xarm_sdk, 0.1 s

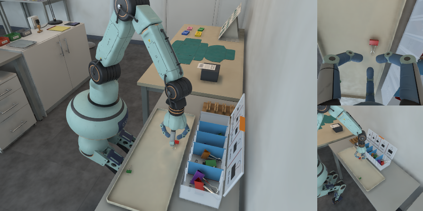R 348 -224 54, -4 -2 -100, 88 -48 -2, 33, tips 0 -27 133, 20 12 132, -20 12 132. Base. Camera 443 -885 714, -19 79 -59, 97 23 0
arm.set_servo_cartesian([348.5, -223.7, 53.7, -178.7, 1.8, 61.7])
arm.set_gripper_position(195)
arm.move_thumb(0.0, -26.9, 133.2)
arm.move_index(20.0, 11.7, 132.4)
arm.move_middle(-19.7, 11.5, 132.5)
base.move(0.0, 0.0, 0.0)

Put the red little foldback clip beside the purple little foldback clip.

arm.set_servo_cartesian([356.0, -227.0, 49.7, -180.3, -0.2, 67.1])
arm.set_gripper_position(168)
arm.move_thumb(0.0, -24.9, 132.2)
arm.move_index(19.0, 10.7, 132.4)
arm.move_middle(-18.7, 10.5, 132.5)
base.move(0.1, 0.0, 0.0)
